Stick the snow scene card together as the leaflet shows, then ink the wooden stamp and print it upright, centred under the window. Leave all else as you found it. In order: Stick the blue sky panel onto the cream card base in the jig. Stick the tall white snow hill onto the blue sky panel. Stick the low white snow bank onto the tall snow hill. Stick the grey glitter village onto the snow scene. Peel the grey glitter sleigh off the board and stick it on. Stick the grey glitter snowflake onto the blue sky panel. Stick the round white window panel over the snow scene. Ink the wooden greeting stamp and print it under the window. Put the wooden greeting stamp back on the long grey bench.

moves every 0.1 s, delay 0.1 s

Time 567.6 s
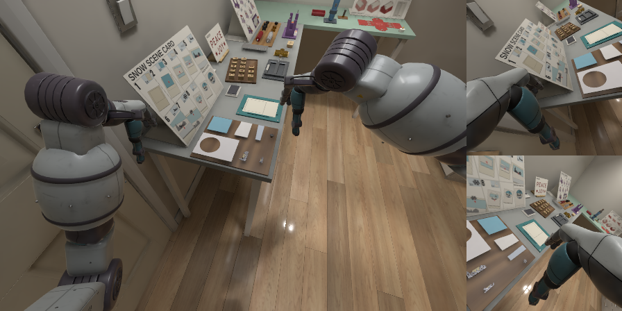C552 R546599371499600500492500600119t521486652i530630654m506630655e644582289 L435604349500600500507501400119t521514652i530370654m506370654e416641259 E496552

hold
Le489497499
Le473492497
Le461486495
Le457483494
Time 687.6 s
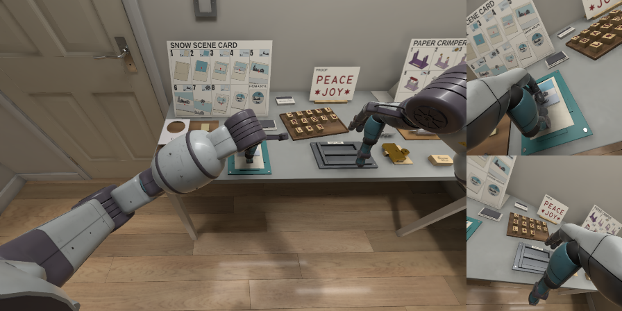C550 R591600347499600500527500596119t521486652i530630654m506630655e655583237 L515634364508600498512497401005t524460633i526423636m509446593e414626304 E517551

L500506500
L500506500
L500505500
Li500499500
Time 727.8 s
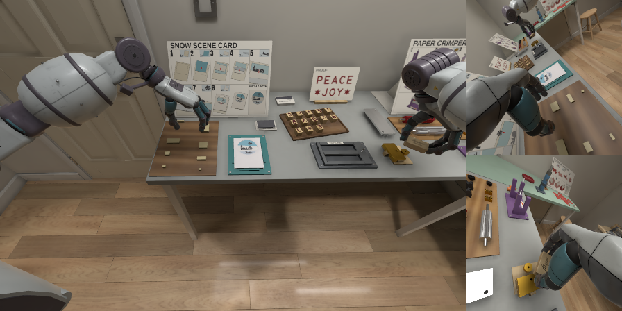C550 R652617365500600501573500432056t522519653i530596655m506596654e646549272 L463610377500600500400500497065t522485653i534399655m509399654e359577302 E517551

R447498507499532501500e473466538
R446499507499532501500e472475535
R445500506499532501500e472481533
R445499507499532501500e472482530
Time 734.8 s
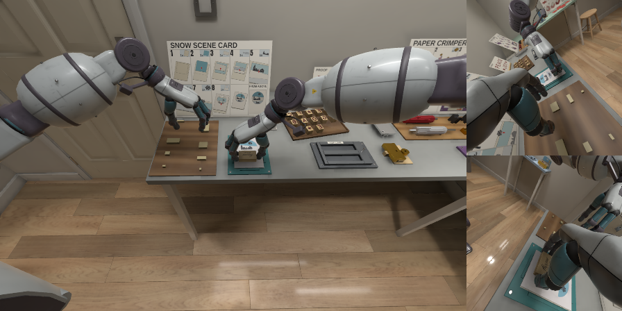C550 R512627356500600500400500497057t522519653i530596655m506596655e620525299 L463610377500600500400500496065t522485653i534399655m509399654e359577302 E517551

hold
hold
hold
hold
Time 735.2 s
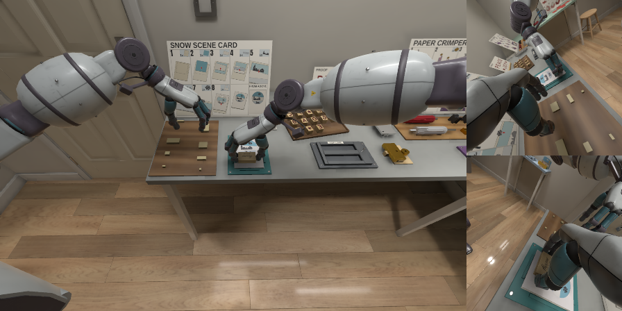C550 R512628356500600500400500497056t522519653i530596655m506596655e620526299 L463610377500600500400500496065t522485653i534399655m509399654e359577302 E517551

hold
R502501500
R504501500
R504502500
R504503500
R502504500
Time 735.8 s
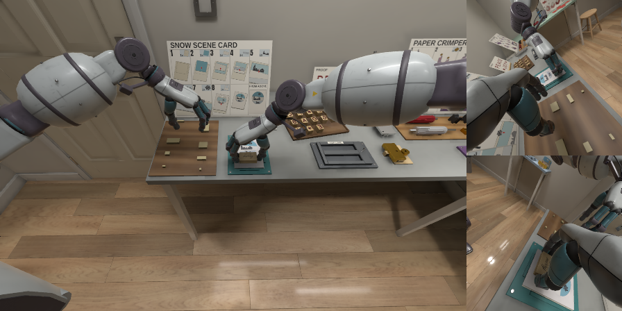C550 R513628356500600500400500497056t522519653i529596655m506596655e621527298 L463610377500600500400500496065t522485653i534399655m509399654e359577302 E517551

R501503500
R500502500
hold
hold
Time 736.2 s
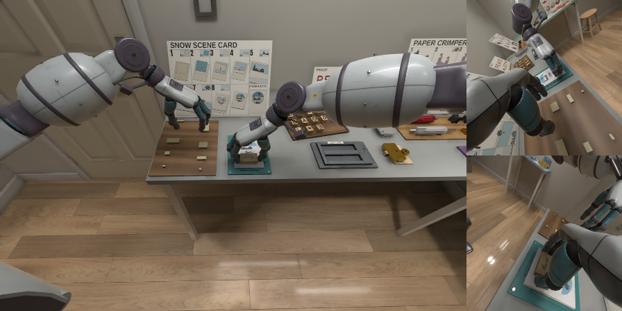C550 R513629356500600500400500497056t522519653i529596655m506596655e621527298 L463610377500600500400500496065t522485653i534399655m509399654e359577302 E517551

hold
R500502500
R500503500
R500503500
R500504500
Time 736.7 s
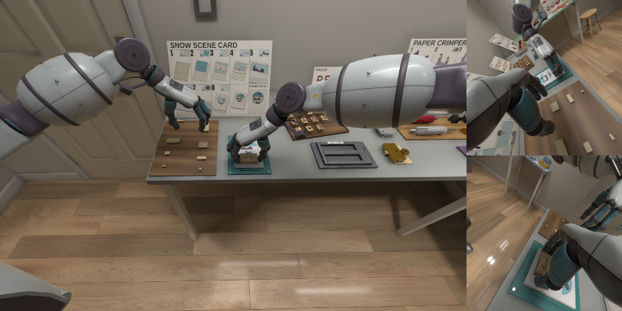C550 R513630356499600500400499497056t522519653i529596655m506596655e621528298 L463610377500600500400500496065t522485653i534399655m509399654e359577302 E517551

hold
hold
R500504500
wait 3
R500505500
hold
hold
R500500500
hold
R500497500
R500493500
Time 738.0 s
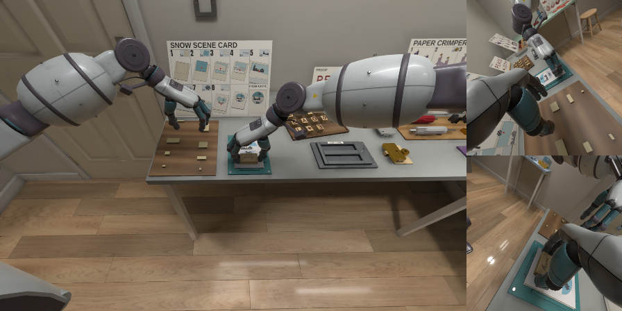C550 R514629356500600500400500497057t522519653i529596655m506596655e621528298 L463610377500600500400500496065t522485653i534399655m509399654e359577302 E517551

R500485500
R503479500500499500500
R512473500500494500500
R525473500500488500500
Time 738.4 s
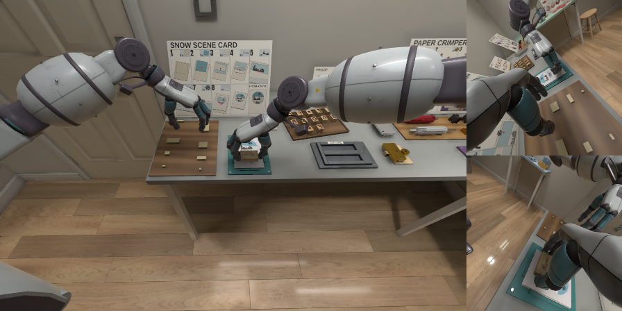C550 R515623356500600500400500496057t522519653i529596655m506596655e623524296 L463610377500600500400500496065t522485653i534399655m509399654e360577302 E517551

R541480501500480499500
R553490501499474499500
R559498501498470499500
R559500502498469500500
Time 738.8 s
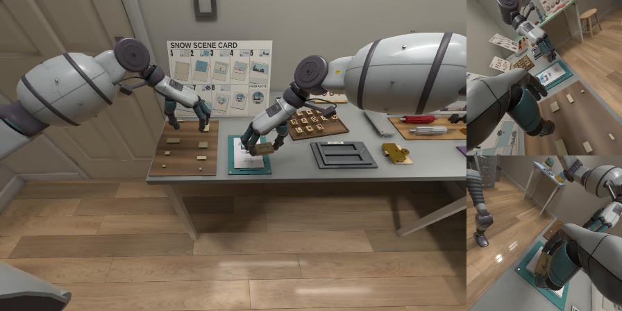C550 R528616356500600501404500472057t522519653i529596655m506596655e628526292 L463610377500600500400500496065t522485653i534399655m509399654e359577302 E517551

R559500502499469499500
R559500501499470499500
R560499501499470498500e499499501
R560501501498469498500e497497502
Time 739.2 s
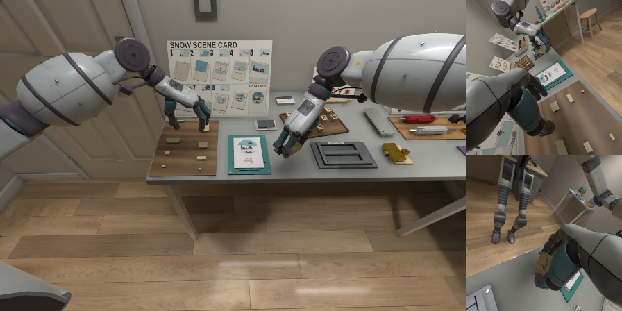C550 R555616357498600501427499431056t522519653i529596655m506596655e631531290 L463610377500600500400500496065t522485653i534399655m509399654e359577302 E517551

R560500501499469498500e497495503
R559500501499469498500
R560500501499470498500
R560500501499470498500
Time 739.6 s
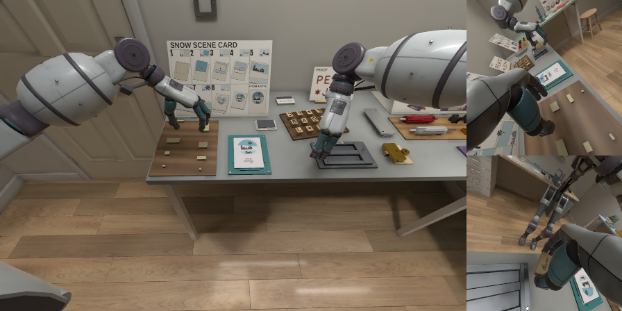C550 R579616358498600500463500407056t522519653i529596655m506596655e632530289 L463610377500600500400500496065t522485653i534399655m509399654e359577302 E517551

R560500501499469498500
R560500501500469498500
R560499501500469498500e507490492
R560499501500469498500e508489491
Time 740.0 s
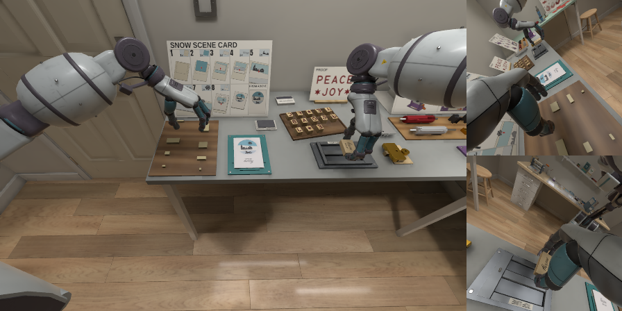C550 R603616359498600500504500400056t522519653i529596655m506596655e634528286 L463610377500600500400500496065t522485653i534399655m509399654e359577302 E517551

R560499501500469498500e510488488
R560500501500470498500
R560500501500470498500
R560500500500469498500
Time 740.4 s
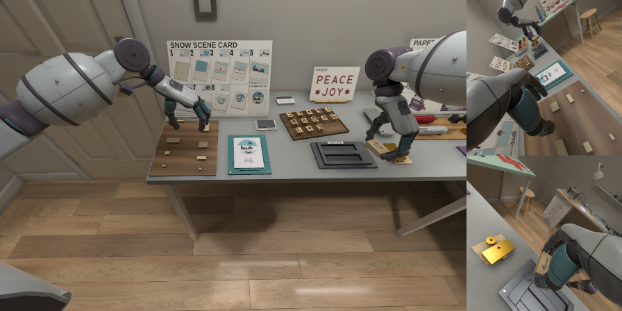C550 R624616359498600500540501408056t522519653i529596655m506596655e638525283 L463610377500600500400500496065t522485653i534399655m509399654e359577302 E517551

R560499501500469499500
R560500500500469499500
R560500501500469499500e519492471
R560500500501469499500e519490470
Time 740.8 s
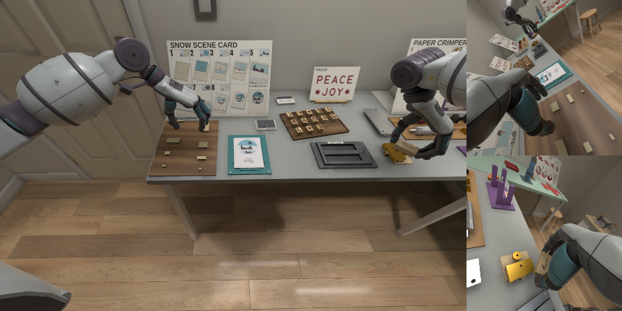C550 R648616360498600499574500433056t522519653i529596655m506596655e645523274 L463610377500600500400500496065t522485653i534399655m509399654e359577302 E517551

R559500501501470499500e519495468
R559501500501470499500e523509463 Le500499500
R558506500501470499500e522514463
R555514499501472499500
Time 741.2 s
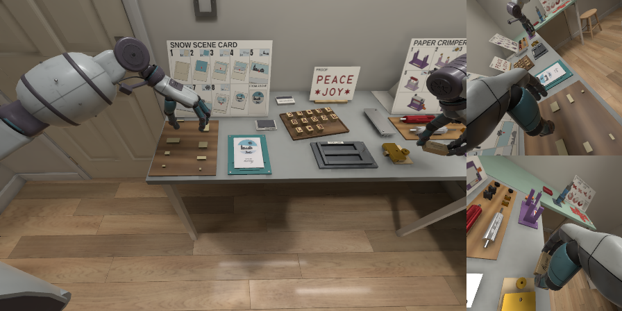C550 R671616361499600499595501469056t522519653i529596655m506596655e653522262 L463610377500600500400500496065t522485653i534399655m509399654e360576302 E517551

R540525500501479499500
R524534500501488499500
R510532501502494499500
R503524501
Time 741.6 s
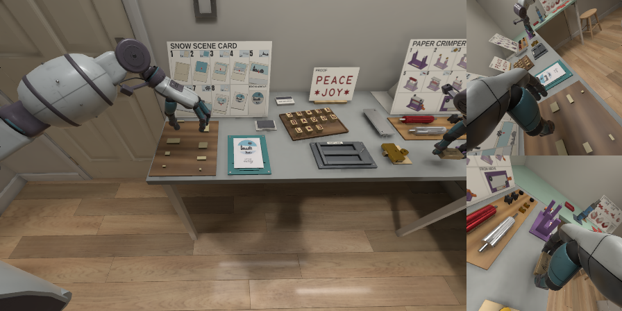C550 R688625362499600498600501498056t522519653i529596655m506596655e657529255 L463610377500600500400500496065t522485653i534399655m509399654e359577303 E517551

R501513500
R500505499
hold
hold
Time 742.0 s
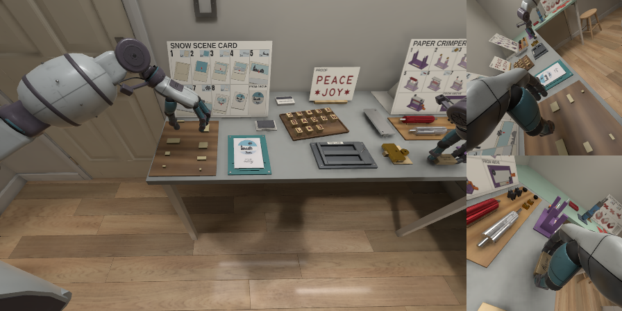C550 R689632362500600500600500500056t522519653i529596655m506596655e657532255 L463610377500600500400500496065t522485653i534399655m509399654e359577302 E517551

R500500501
R500501501
R500503500
R500505500
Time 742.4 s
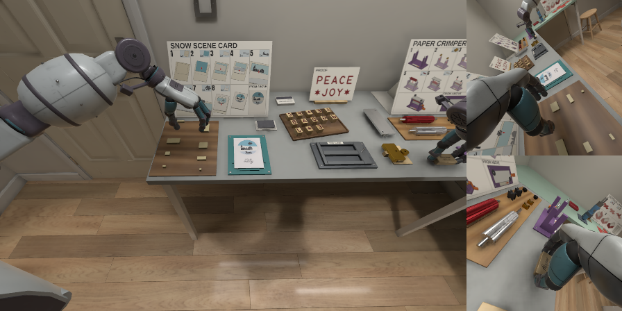C550 R689632362500600500600500500056t522519653i529596655m506596655e657532255 L463610377500600500400500496065t522485653i534399655m509399654e359577302 E517551

R500504500
R500503500
R500503500
R500503499
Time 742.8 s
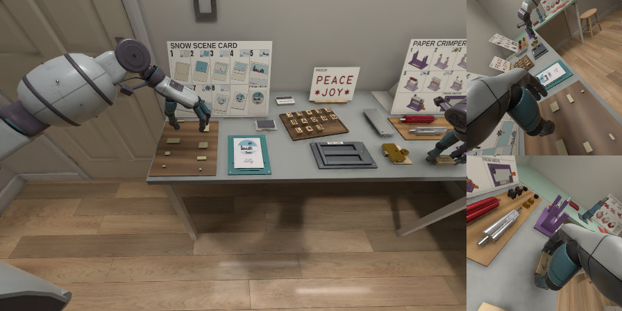C550 R689634362500600500600500500056t522519653i529596655m506596655e657533255 L463610377500600500400500496065t522485653i534399655m509399654e359577302 E517551

R500502500
R500500500
hold
hold
hold
